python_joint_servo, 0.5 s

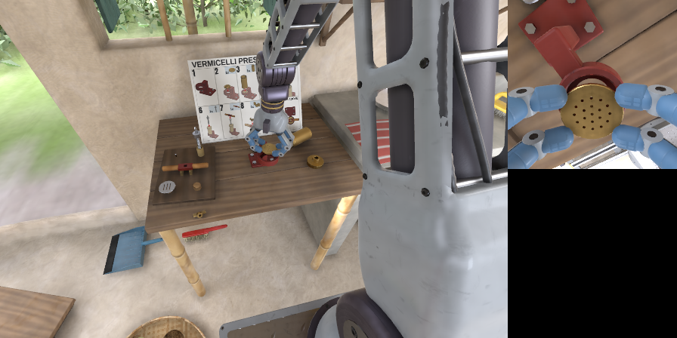R joints -2 29 112 1 39 123, 811 16 110, 1 1 -100, -53 -85 -1, 34, tips 18 -25 130, 18 25 130, -18 23 130, -18 -23 130. Torso joints 356. Camera 309 173 568, 68 -15 -72, -21 -98 0
arm.servo_j([-0.028, 0.504, 1.954, 0.009, 0.676, 2.149])
arm.gripper.move(0.034)
arm.move_thumb(0.018, -0.025, 0.130)
arm.move_index(0.018, 0.025, 0.130)
arm.move_middle(-0.018, 0.023, 0.130)
arm.move_ring(-0.018, -0.023, 0.130)
torso.move(0.356)

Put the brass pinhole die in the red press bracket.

arm.servo_j([-0.036, 0.509, 1.964, -0.011, 0.654, 2.180])
arm.gripper.move(0.019)
arm.move_thumb(0.018, -0.022, 0.129)
arm.move_index(0.018, 0.019, 0.128)
arm.move_middle(-0.018, 0.019, 0.128)
arm.move_ring(-0.018, -0.020, 0.128)
